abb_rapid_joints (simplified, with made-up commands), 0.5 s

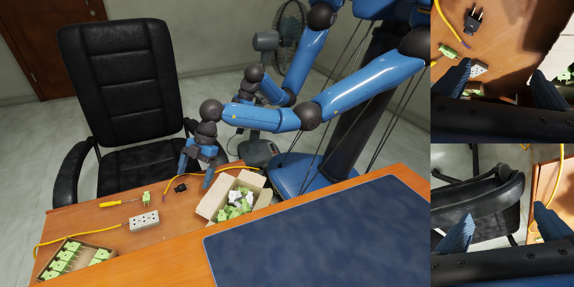R joints -19 16 118 0 -110 19, 535 -58 109, 38 13 -91, -3 99 13, 94. L joints -11 50 56 -22 -85 45, 774 160 108, 40 29 -87, -59 81 0, 94. Torso joints 443. Camera 864 642 660, -25 -72 -64, -94 34 -1
T_ROB_R: MoveAbsJ [-19.1,16.2,117.9,0.1,-110.0,19.1], v10, fine, tool0;
T_ROB_R: g_MoveTo 94.0;
T_ROB_L: MoveAbsJ [-11.3,49.7,56.2,-21.5,-85.1,45.2], v10, fine, tool0;
T_ROB_L: g_MoveTo 94.0;
Set_torso [442.8];

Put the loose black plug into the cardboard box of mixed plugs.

T_ROB_L: MoveAbsJ [-11.7,52.3,48.3,-12.9,-73.5,26.5], v150, fine, tool0;
T_ROB_L: g_MoveTo 49.9;
